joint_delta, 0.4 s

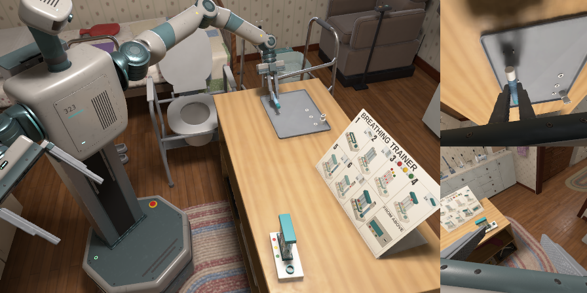R joints 90 66 -40 144 -93 92 77, 482 -263 1252, 74 27 -62, 12 -95 -28, 128. L joints 62 99 -103 65 -25 58 73, 339 784 832, 43 -37 -83, 68 74 2, 16. Torso joints 696. Base. Camera 975 -360 1780, -48 53 -70, 79 61 -7

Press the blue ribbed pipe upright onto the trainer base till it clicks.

R502499500499501501500500 L463541652749211378717492 T499 B500500500
